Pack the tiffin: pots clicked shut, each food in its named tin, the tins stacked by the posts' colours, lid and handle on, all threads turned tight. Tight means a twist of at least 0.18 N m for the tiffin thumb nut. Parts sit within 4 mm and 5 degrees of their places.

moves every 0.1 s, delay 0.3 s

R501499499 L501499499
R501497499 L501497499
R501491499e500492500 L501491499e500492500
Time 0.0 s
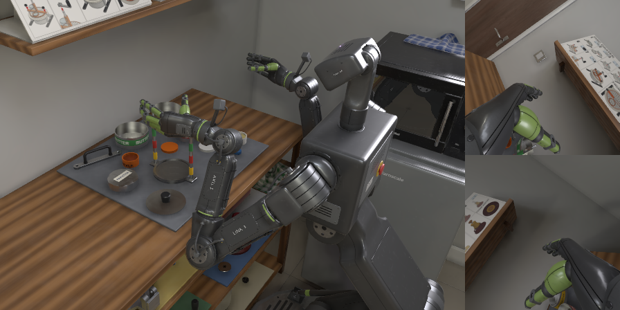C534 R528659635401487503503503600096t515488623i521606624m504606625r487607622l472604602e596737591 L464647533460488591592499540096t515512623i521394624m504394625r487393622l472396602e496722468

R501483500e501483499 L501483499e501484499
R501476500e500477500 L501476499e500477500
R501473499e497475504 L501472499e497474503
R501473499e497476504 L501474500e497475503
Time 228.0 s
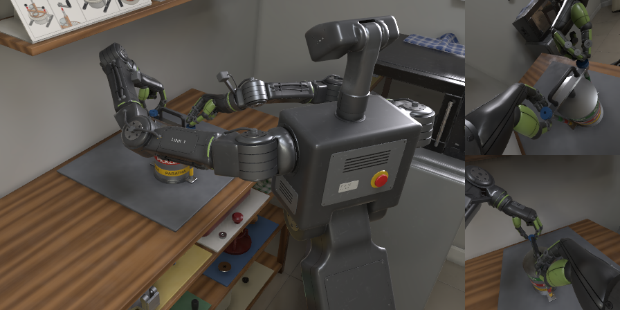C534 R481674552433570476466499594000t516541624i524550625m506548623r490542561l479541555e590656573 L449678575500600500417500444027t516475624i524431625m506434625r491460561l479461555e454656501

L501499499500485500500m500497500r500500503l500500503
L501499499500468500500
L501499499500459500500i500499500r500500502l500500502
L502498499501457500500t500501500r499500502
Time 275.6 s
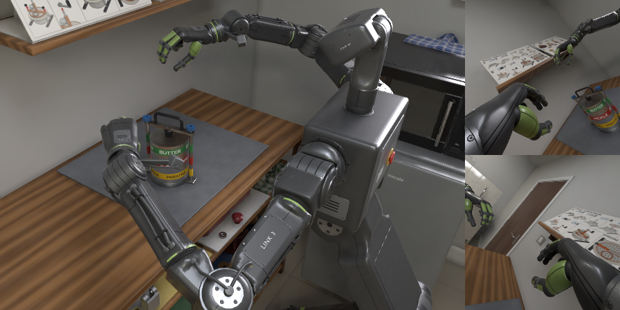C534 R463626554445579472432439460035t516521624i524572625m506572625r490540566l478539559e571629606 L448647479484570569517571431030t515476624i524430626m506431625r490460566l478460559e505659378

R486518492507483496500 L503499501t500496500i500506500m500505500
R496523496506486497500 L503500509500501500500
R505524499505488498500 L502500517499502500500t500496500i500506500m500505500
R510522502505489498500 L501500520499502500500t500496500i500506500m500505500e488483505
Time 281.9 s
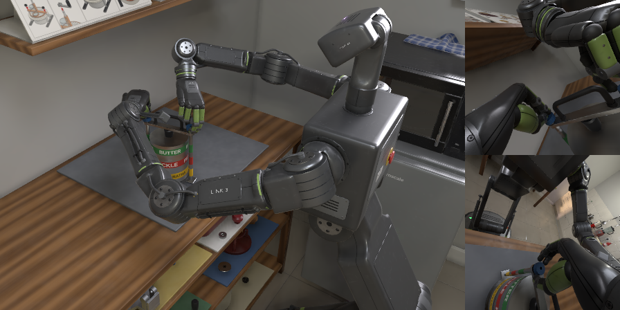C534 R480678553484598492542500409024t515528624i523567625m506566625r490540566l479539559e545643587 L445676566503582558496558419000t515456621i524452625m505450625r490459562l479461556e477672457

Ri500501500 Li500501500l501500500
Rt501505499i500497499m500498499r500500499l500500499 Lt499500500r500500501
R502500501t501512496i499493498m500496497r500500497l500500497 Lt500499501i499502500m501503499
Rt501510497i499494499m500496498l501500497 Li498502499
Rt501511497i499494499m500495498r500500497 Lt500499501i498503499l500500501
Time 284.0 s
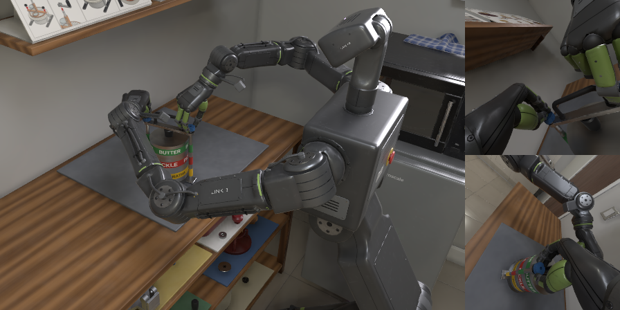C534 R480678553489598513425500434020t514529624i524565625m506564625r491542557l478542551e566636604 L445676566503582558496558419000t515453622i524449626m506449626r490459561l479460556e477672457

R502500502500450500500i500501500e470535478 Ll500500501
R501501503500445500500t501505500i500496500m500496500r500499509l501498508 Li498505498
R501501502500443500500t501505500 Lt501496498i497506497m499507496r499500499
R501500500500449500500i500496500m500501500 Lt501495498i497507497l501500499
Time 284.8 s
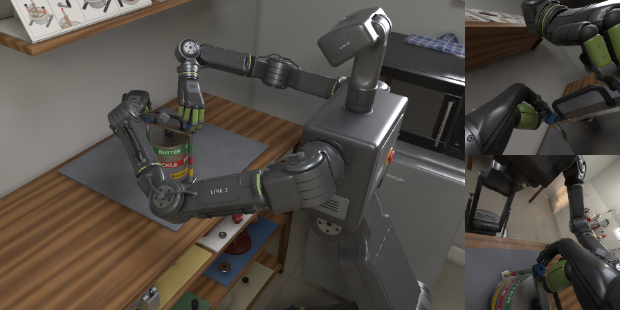C534 R480678553484598492541499409023t516528624i524564625m506567625r491540566l479539560e545647587 L445676566503582558496558418000t515452622i524448626m506448626r490459561l479460556e477672456

R502498500500555501500t502517495i499493498m500492497l501500497 Lt500499500l500500501
R501498499499554501500t503518495i499492498m500491497r500500497l501500497
R500498498499551501500t503519494i498490497m500490496r500500497
R500498498499549501500l500500498
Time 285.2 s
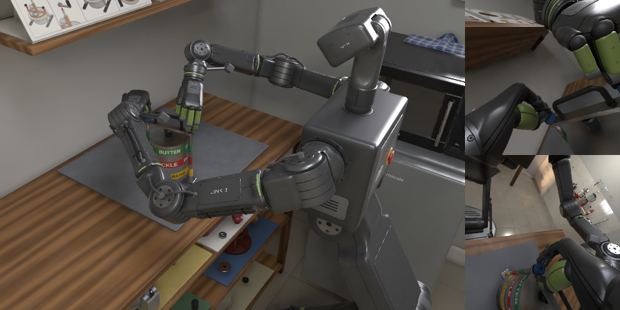C534 R480678553483599504484501401019t514530624i524565625m506565625r491540564l479539557e557650598 L445676566503582558496558419000t516453622i524449626m507449626r490459562l479460556e477672456

R500498498499537501500t501509497i499495498m500495498r500500499e508489506
R500497499500518501500t499500500i501500500m499500500r500500502l500500501
Rt500498500i500502500m500503500r500500502
R501498500500500500500t500497500i500504500m500504500 Li498505498
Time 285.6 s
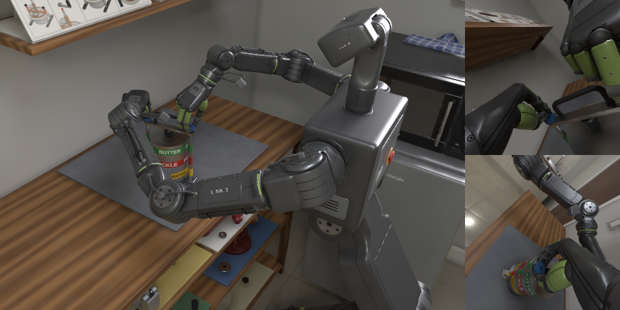C534 R480678553488599513426500433019t514530624i523565625m507564625r491540561l479539555e564647603 L445676566502582558496558419000t515453622i524449626m507449626r490459562l478460556e477672456

Li498506498
hold
Rt500498500m500501500r500500501l500500501
Rt501498500i500501500m500501500r500500502l500500502
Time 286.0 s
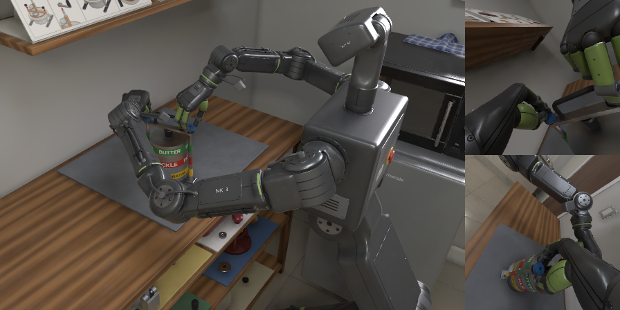C534 R480678553489598513423500436026t514527624i524568625m506568625r491540563l479539556e564646603 L445676566502582558496558419000t515453622i524448626m507449626r490459562l478460556e477671456

R501500500500490500500
R502500501500471500500r499500502l500500502
R502499501500458500500
R501499501500451500500
R501500501500448500500t500502500i500498500m500497500l500500501 Lt501500500i499504498m499504497
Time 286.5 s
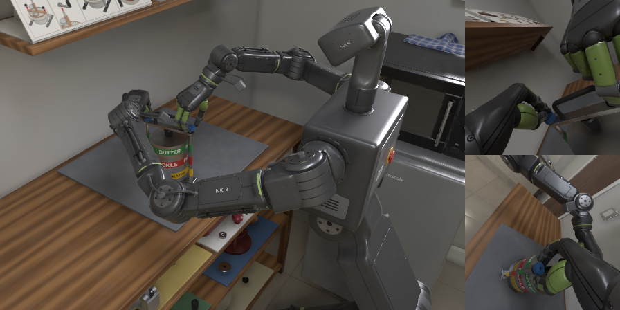C534 R480678553488598512431500427029t515525624i524569625m506569625r491540565l479539558e564648603 L445676566502582558496558419000t515453622i524449626m507449626r490459562l478460556e477671457

R501500502500445500500t500504500i500497500m500496500 Lt500499500i498505498
R500499501500444501500m500496500 Lt501497499m499505497
R501499500500461501500t500503500i500497500m500501500 Lt501495499i498506498m499506497r500500499l500500499
R501499500501486500500t500500501i500497500 Lt501494498m499507497
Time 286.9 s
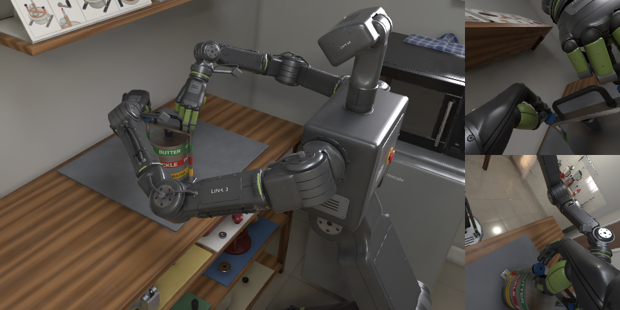C534 R480678553483599500498500400028t515525624i524568625m506568625r490540566l479539559e552649594 L445676566502582558496558419000t515453622i524449626m507449626r490459562l478460556e477671456

R501500501502517500500t499499500i500497500e510501512 Lt501493497i498507497m500507496
R501500500501543500500i500497500 Lt501495498i498506497r500500499l501500499
R502499500500554500500t500505499i499500500m500499500 Lt501498499m500506497
R501498499500555501500t501513497i499497499m500495498r500501498l500500498e535501529 Lt501499500m499505498l501500500
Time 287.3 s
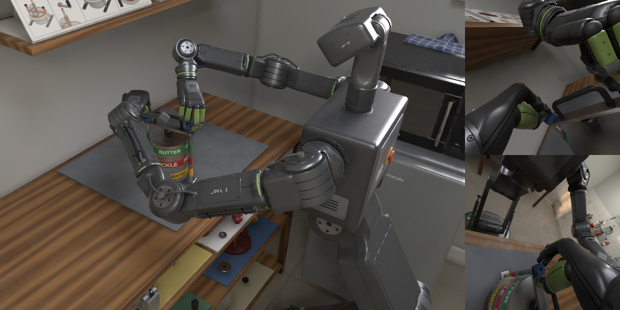C534 R480678553484598493538500408025t515526625i524565625m506568625r490540566l479539560e547647589 L445676566503582558496558419000t515452622i524449626m505449626r490459561l478460556e477672456

R500499499500552501500t502520494i498493497m499491497r500500497l501500497 Li499504499r500500501
R500499498499549501500t502520494i499490497m499491497 Lt501497499i499504498m500505497
R499498498499543501500t502516495m500492497r500500497l501501497
R499498499499525501500t502513496i499492498m500494498r500500497 Lt501497499i498504498
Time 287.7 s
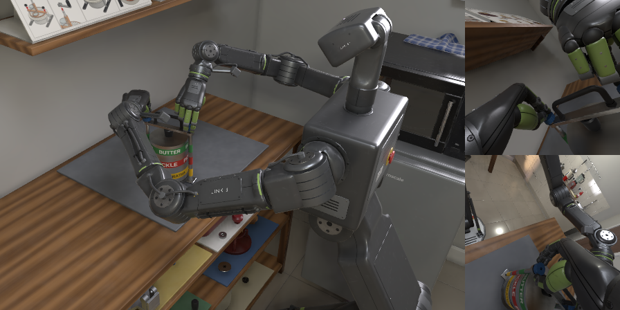C534 R480678553484598507463501407020t515530624i524565625m506566624r490540565l478539559e562648601 L445676566502582558496558419000t515453622i524450625m506449626r490459561l479460555e477672456

Rt502512497i499494499m500495499l500500498 Lt501498499
Rt502514496i498493498m499494498r500501497l500500498 Lt501496499i498504498m499506497
R500498500500500500500t502516495i498492498m500493498l500500498 Lt501494498i498506497m499507496r500500499
Rt502519494i498490497m500492497r500501497l500501498 Lt502493497l500500499
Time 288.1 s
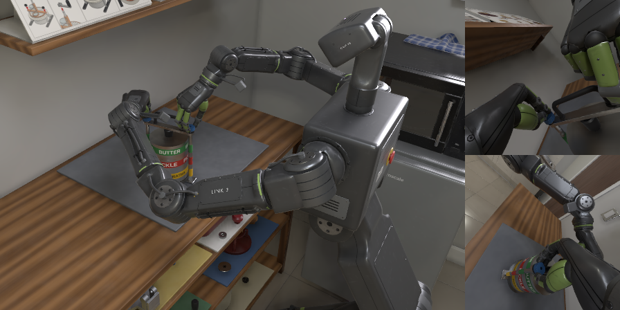C534 R480678553489598513424500436019t515531624i524564625m506566624r490540561l479540555e565646603 L445676566502582558496558419000t515453622i524450625m507449626r490459562l479460555e477672457

Rt501513496i499493498m500495498r500500499 Lt502492497m500508496r500499499
R501498500500500500500t500504499i500498499m500499499r500500501l500500501 Li498507497m499509496r500499499
Rt500499500i500502500m499502500 Lt501498500i498505499m500506498
Rt500496500i500504500m500504500r500500501 Lt501499500i499504499r500500501l500500501
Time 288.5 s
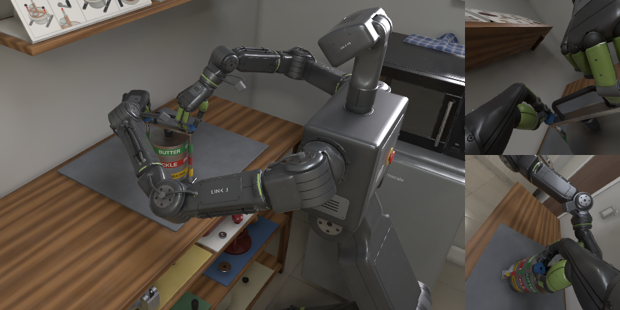C534 R480678553489598513423500436020t515530624i524564625m506566625r490541558l478541553e565646603 L445676566503582558496558419000t515453622i524451625m506449626r490459560l479460555e477672457

hold
Rm500502500 Lm499505497
R501500500t500498500i500501500r500500502l500500501 Ll501500501
Rt500498500i500501500l500500502 Lr500500501
R501500500500496500500t500498500i500501500l500500503
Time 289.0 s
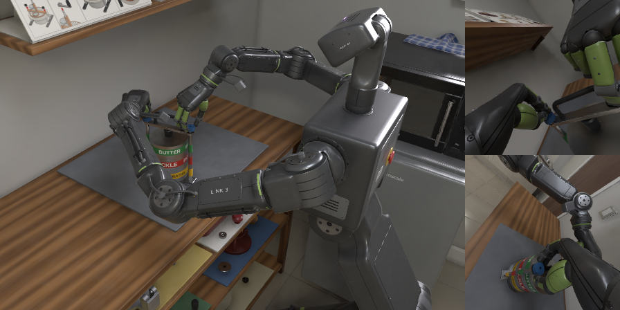C534 R480677553489598513423500436027t515527624i524568625m506569625r490541559l478540554e565646603 L445676566502582558496558419000t515453622i525450626m506449626r490459561l478460555e477672457

R502500501500479500500r500500502l500500502
R502500501500462499500r500500502l500500502
R501499501500453500500r500500502
R501499501500449500500r500500502l501500501e474512479
R501500502501447500500t500504500i500496500m500496500r500500503l501499502
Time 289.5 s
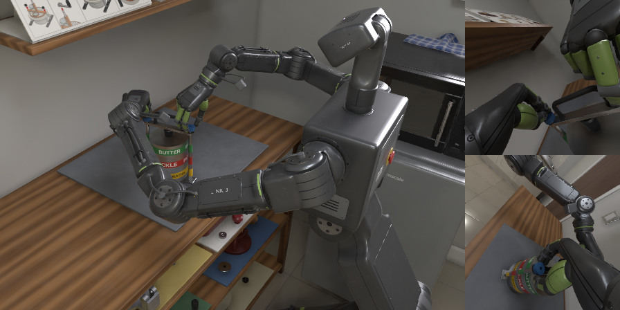C534 R481678553486598511438500421029t515525624i524569625m506569625r490541562l478540557e563648602 L445676566502582558496558419000t515453622i525450626m506449626r490459562l479460556e477672457

R501501501501444500500
R501499500500453501500i500496500e466484468
R501499500500475500500t500503500i500496500m500502500
R501499501501504500500t500501500i500499500m501500500
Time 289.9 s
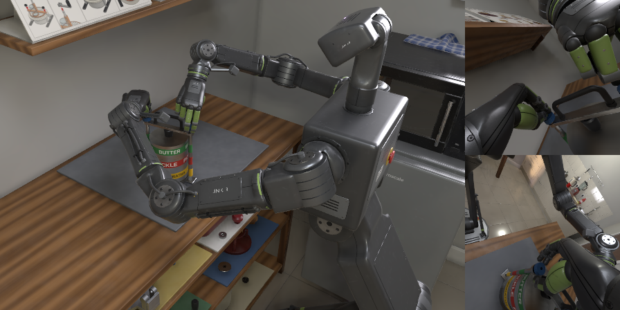C534 R480678553483599498510500401026t515526624i524567625m506568625r490540565l479540559e550649591 L445676566502582558496558418000t515453622i525450626m506449626r490459562l479460556e477672456

R502499500501533500500t500509498i499497499m500496499r500500498l500500499
R502499500500550500500t501514496i499495498m500492498r500500497l501500497e536509534
R502499499500555500500t502515496i499493498m499493498
R501498499500554500500t503516495i499492498m500491497r500500497
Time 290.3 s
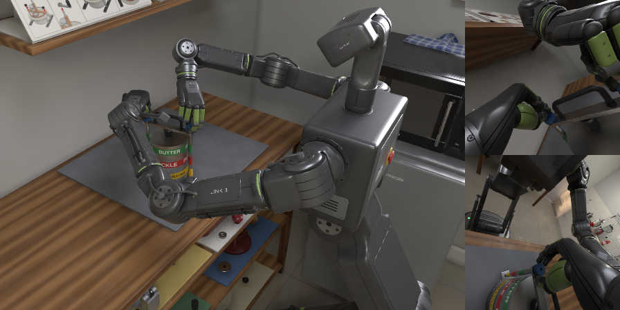C534 R480678553484599495529500404023t515528624i524564625m506567625r490540566l479539560e550648592 L445676566503581558496558419000t515453622i525450626m506449626r490459562l479460556e477672457

R500498499500551501500m500490496r500500497l501500497
R499498499500547501500t502514496m500491497l500500498
R499498499499533501500t501506498i499496499m499496499r499500500l500500499
R500498500499515501500t499500500i500501500m499501500r500500502l500500502
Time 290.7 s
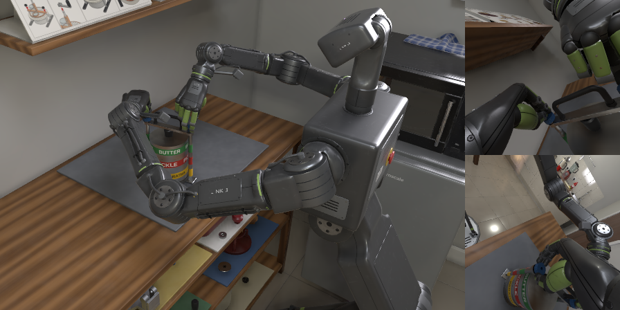C534 R481678553486599509453501412018t515531623i524564625m506566625r490540562l479539557e563648602 L445676566502582558496558419000t515453622i525450626m506449626r490459562l479460556e477672456

Rt499498500i500503500m500503500
Rt499497500i500504500m500504500
hold
Rm500501500
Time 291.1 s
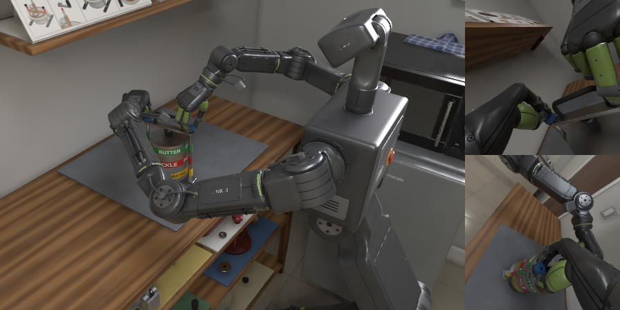C534 R480678553489599513423500436021t515530624i524565625m506567625r490540562l479539556e565646603 L445676566502582558496558419000t515453622i525450626m506449626r490459562l479460556e477672457

Rt500498500i500501500r500500501l500500501
R501499500501499500500t501497500i500501500r500500502l500500502
R501500500501486500500i500502500
R502500500500467500500r500500502
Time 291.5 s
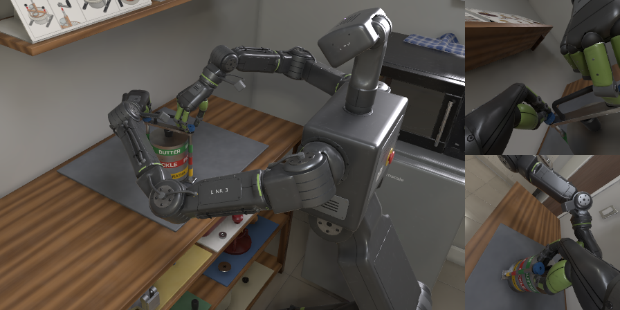C534 R480678553489599513423500436026t514527624i524568625m506570625r490540563l479539557e565646603 L445676566503582558496558419000t515453622i525450626m506449626r490459562l479460556e477672457

R502500501500456500500l500500501
R501499502500451500500e477513482
R501499502500447500500t500503500i500496500m500496500
R501500501500444500500
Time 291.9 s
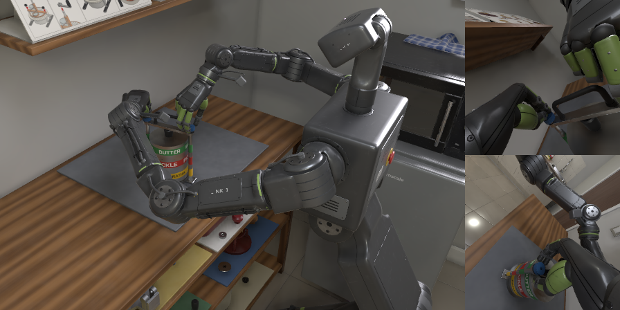C534 R481678553485599508454501411030t515524624i524570625m506569625r491540565l479539559e562649601 L445676566502582558496558419000t515453622i525450626m506449626r490459562l479460556e477672457

R500499500500447501500i500496500m500496500e462486464
R501499500500466501500t500502501i500496500m500501500
R501499500501491500500t500502501i500496500
R502500500501522500500t500502500i499499500m500498500e515505516
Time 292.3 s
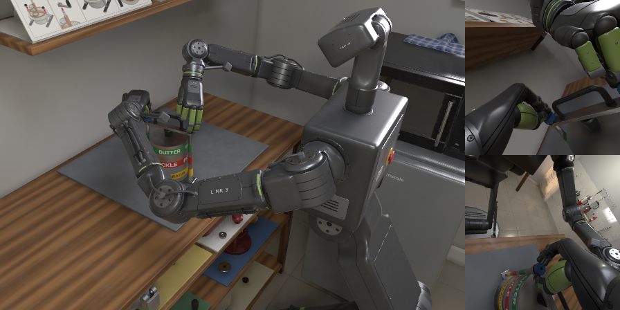C534 R480678553484598494532499405024t515527624i524566625m506566625r491540566l479539559e547648589 L445676566503582558496558419000t515453622i525450626m506449626r490459562l479460556e477672456

R502500500501546500500t501510497i499496499m500493498r500500498l500500498
R502499500500555500500t502517495i498493498m500489497r500500497l501500497e536506533
R501498499499555501500t502518494i498490497m500490496
R500498499499552501500r500500497l501501497
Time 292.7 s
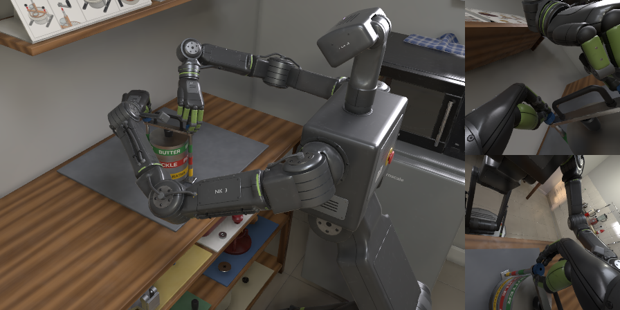C534 R480678553483599499509501400021t515529624i524564625m506565625r491540565l479539559e552649594 L445676566503582558496558419000t515453622i525450626m506449626r490459562l479460556e477672457

R500498499499549501500t502518494i498488496m500489496r500500497
R500498499500540501500t501511497i499493498m500493498r500500499l500500499
R500498500500521501500t500502500i500499500m500499500r500500501l500499501e502490502
R500498500t500498500i500502500m500502500r500500502
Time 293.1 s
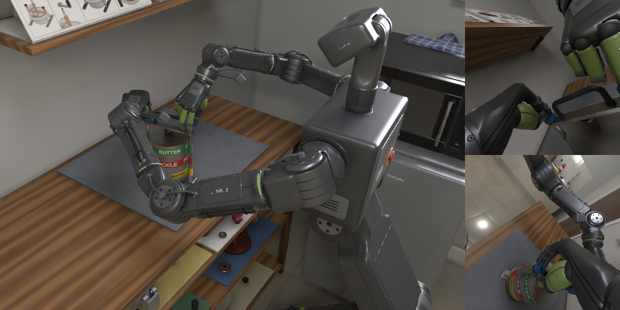C534 R481678553487599511437500423018t515530624i524564625m506564625r491540561l479540555e564648603 L445676566502582558496558419000t515453622i525450626m506449626r490459562l479460556e477672456

R500498500500501500500t500496500i500504500m500504500
Rl500500501
R501499500m500503500
Ri500502500r500500501l500500501
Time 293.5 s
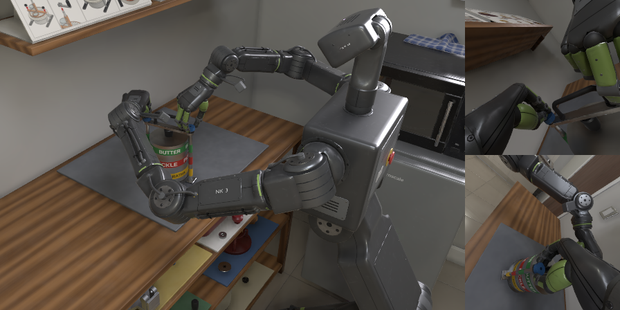C534 R480678553489598514423500436023t515528624i524566625m506567625r491540563l479539556e565645603 L445676566502582558496558419000t515453622i525450626m506449626r490459562l479460556e477672457

Rt500499500i500502500r500500502l500500502
R501500500500493500500t500498500
R502500501500475500500r499500502l500500502
R502499501500460500500
R501499501500452500500e479516484
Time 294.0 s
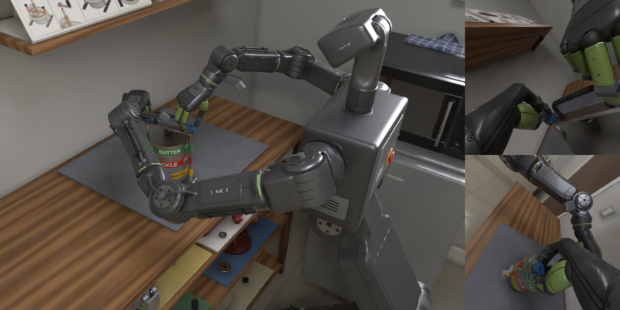C534 R480678553489598513424500435028t515526624i524569625m506569625r491540564l479539558e565646603 L445676566502582558496558419000t515453622i525450626m506449626r490459562l479460556e477672457

R501500501500449500500i500499500m500499500r500500501
R501501501500446500500t500504501i500495500m500495500
R500500501501443500500
R500499500500456500500t500504500i500495500m500495500e469484468
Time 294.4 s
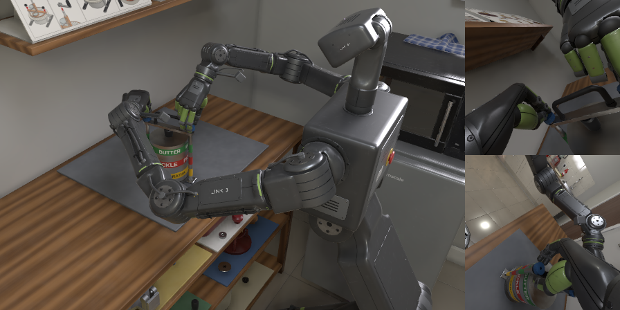C534 R480678553483599503483500401030t515524624i524569625m506569625r490540566l478539559e557651598 L445676566502582558496558418000t515453622i525450626m506449626r490459562l479460556e477672457

R501499500500480500500t500505500i500496500m500495500
R502498501501511501500t500506498i499498499m500498499e508497510
R502499500502539500500t501514496i499495498m500495497r500500497l500500498
R502499500501553500500t502522493i498491497m499492496l501500497
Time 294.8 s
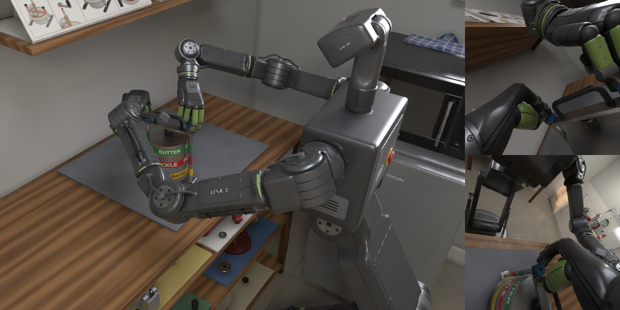C534 R480678553485598492542499409022t515527625i524564626m506564626r490540566l478539559e545647587 L445676566503581558496558419000t515453622i525450626m506449626r490459562l479460556e476672457

R502498499500555501500m499490496r500500497
R501498499499553501500i498489497r500500497l501501497
R500498498499550501500m500489496r500500497
R500497498499546501500r500500497l501501498
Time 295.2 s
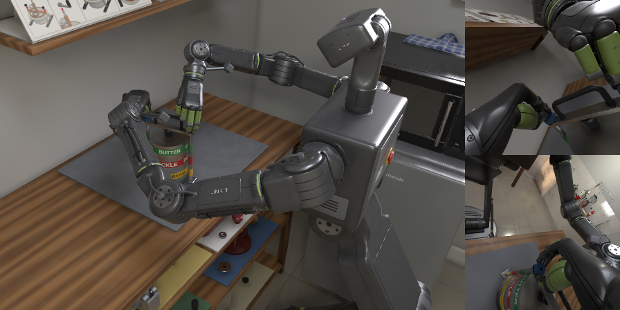C534 R480678553483599503486501401018t514530624i524564625m506564625r490540564l479539557e559648599 L445676566503582558496558419000t515453622i525450626m506449626r490459562l479460556e477672456

R500497499499529501500r500500497l500500498
R500497500500511501500
Rr500501497l500500498
hold
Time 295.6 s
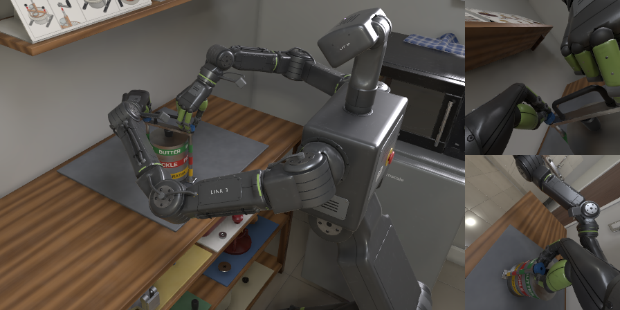C534 R480678553489599512426500432018t515530624i523564625m506564625r490540560l479540555e565646603 L445676566503582558496558419000t515453622i525450626m506449626r490459562l479460556e477672456

Rt502516495i499491497m500492496
Rt501506499i500497499m500497499r500500501
R501498500t500499500i500501500m500501500r500499501l500500501
Rt500497500i499503500m500503500
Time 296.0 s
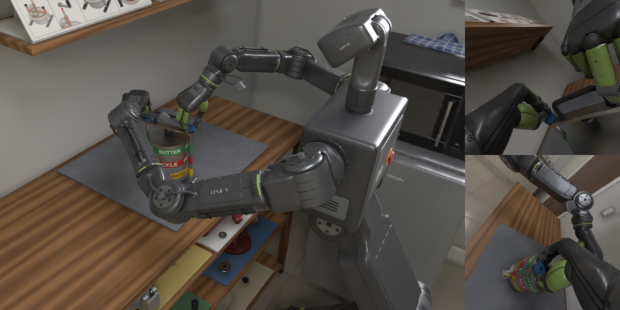C534 R480678553489598513423500436020t516529625i524565625m506564626r490540558l479540552e565645603 L445676566503582558496558419000t515453622i525450626m506449626r490459562l479460556e477672457

Rt499495500i499505500m500505500
Rt500495500i500505500m500506500r500500503l500499502
Rt500497500i500503500m500504500r500500504l501498503
Rr500499503l501498503
R501500500500498500500r500500502l500500502
R502500501500483500500r500500502l500500502
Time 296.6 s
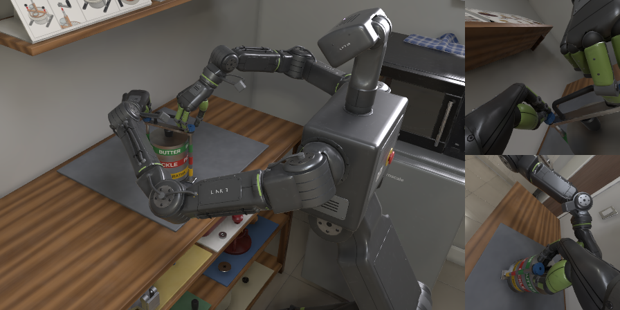C534 R480678553489598513423500436030t515524624i523570625m506570626r490540560l478539554e565645603 L445676566502582558496558419000t515453622i525450626m506449626r490459562l479460556e477672457

R502499501500465500500
R501499501500454500500r500500502l501500502
R501499501500450500500m501500500e473516479
R501500501501447500500t500505500i500495500m501495500r499501502l500501502
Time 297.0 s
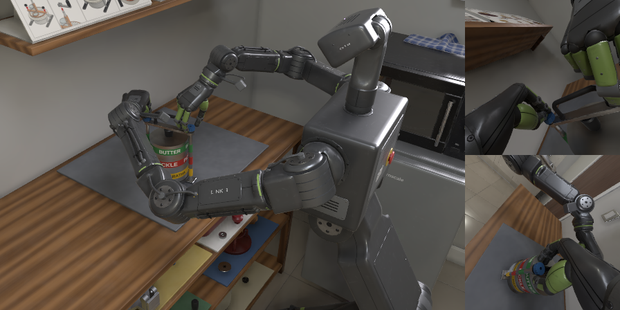C534 R481678553487598511436500423031t515524624i523570625m506570625r491539563l479538557e564647603 L445676566502582558496558419000t515453622i525450626m506449626r490459562l479460556e477672457

R501501501501444500500
R500499501500449500500t500505500i500495500m500495500e463483464
R501499500500470500500t500504500i500495500m500494500
R501499500501498500500t500505499i500498499m500498499e499492499
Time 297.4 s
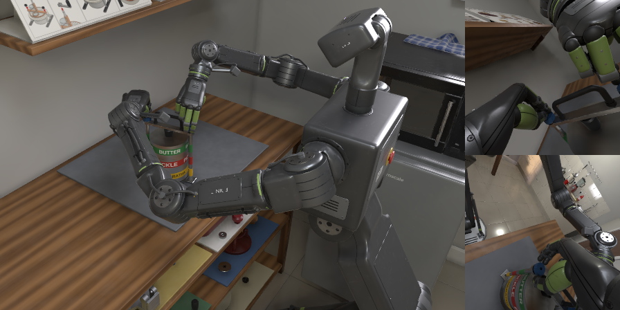C534 R480678553483599499506500400027t515526624i523568625m507568625r490540565l479539559e550650592 L445676566502582558496558418000t515453622i525450626m506449626r490459562l479460556e477672456

R502500500501528500500t501513496i500495498m499495497r500500497l500500497
R502499500501548500500t502521493i499492497m499492496l501500497
R502499499500554500500t503521493i499491497
R501498498500554501500i498490497m500490496r500500497l501501497
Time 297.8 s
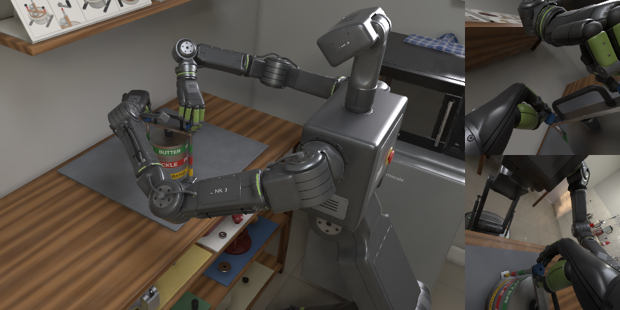C534 R480678553484599494533500406021t515528625i524564625m507564625r490540566l479539560e549647591 L445676566503581558496558419000t515453622i525450626m506449626r490459562l479460556e477672457

R500498498500551501500
R500498499499549501500r500500497
R500497499499537501500t501510498i499495499m500495499r500500499
R500497499500518501500t499500500i501500500m499500500r500500502l500499501
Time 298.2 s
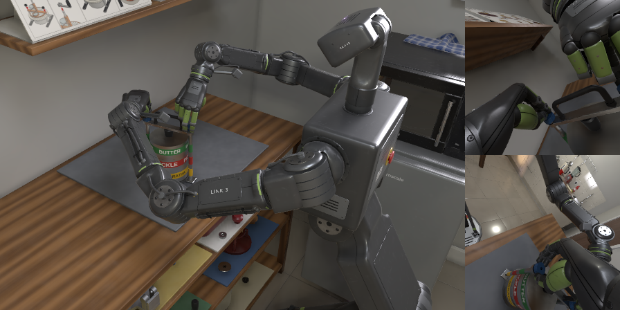C534 R480678553485599508457501410018t515531624i524564625m506564625r490540562l479540556e563648602 L445676566502582558496558419000t515453622i525450626m506449626r490459562l479460556e477672456

Rt500498500i500502500m500502500r500500502
Rt500496500i500504500m500504500
hold
hold
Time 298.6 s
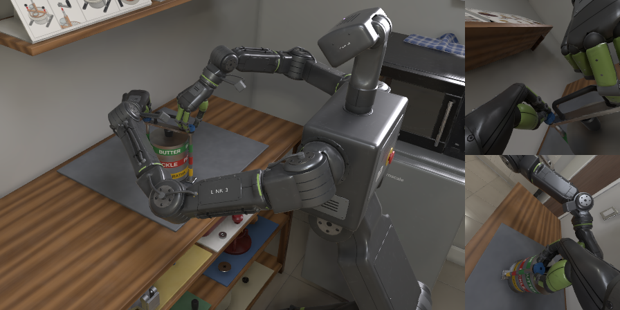C534 R480678553489599513423500436021t515529624i524565625m506565625r490540561l479540555e565646603 L445676566502582558496558419000t515453622i525450626m506449626r490459562l479460556e477672457

R501500500t500498500m500501500r500500502l500500502
Rt500498500i500501500m500501500
R501500500500489500500r500500502
R502500501500471500500r500500502l501500502
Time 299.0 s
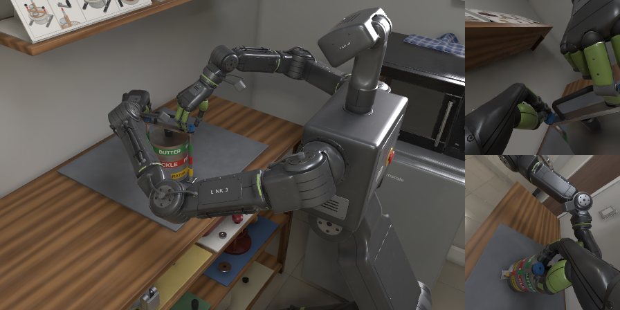C534 R480678553489598513423500436027t515526624i524569625m506569625r490540563l478539556e565646603 L445676566502582558496558419000t515453622i525450626m506449626r490459562l479460556e477672457

R502500502500458500500
R501499501500452500500e478515483
R501499501500448500500t500503500i500497500m500496500r500500501
R501500501500445500500t500505500i500496500m500495500
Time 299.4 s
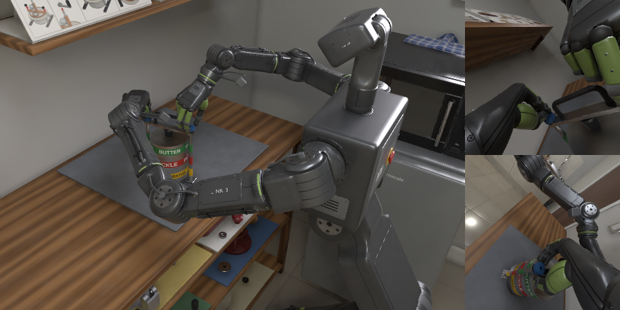C534 R481678553485599508451500413030t515524624i524569625m506569625r490540565l479539559e563648602 L445676566502582558496558419000t515453622i525450626m506449626r490459562l479460556e477672457

R500499501501444501500i500496500m500495500
R501499500501461500500t500504500i500495500m500500499e473483472
Rt500499500i500495500
R501499500501517500500t501507499i499498500m500497499r500500499e512499513
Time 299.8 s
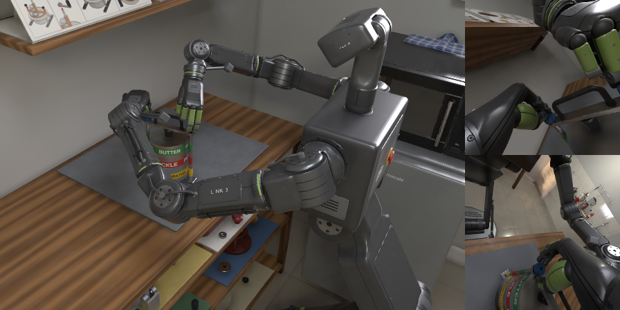C534 R480678553483598495529500404023t515528624i524566625m506566626r490540566l479539559e548649590 L445676566503582558496558419000t515453622i525450626m506449626r490459562l479460556e477672457

R501500500501543500500t501514496i499496498m500492498r500500497l500500498
R502499500500554501500t502521493i498493497m500489497
R501499499499554501500t502520493i498491496m500490496r500500497l501500497
R500499498499552501500t502518494i498491497r500500497
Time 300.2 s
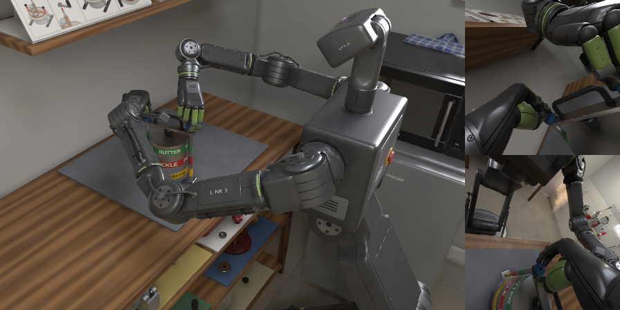C534 R480678553483599499512501401020t515529624i524564625m506565625r490540565l479539559e552648593 L445676566503581558496558419000t515453622i525450626m506449626r490459562l479460556e477672457

R500498498500549500500m500489496r500500497l501501497
R500498499500543500500t501512496i499493498m500493497l500500499
R500498499499526501500t500504499i500498499m500498499r500500501l500500501
Rt500499500i500501500m500501500
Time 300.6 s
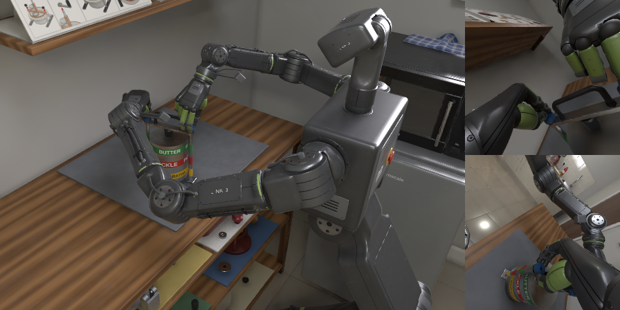C534 R481678553487599511440501420018t515531624i524564625m506564625r490540561l479539556e564647603 L445676566502582558496558419000t515453622i525450626m506449626r490459562l479460556e477672456

Rt500497500i500504500m500504500
Rt500497500m500504500r500500501
hold
Rt500498500r500500501l500500501
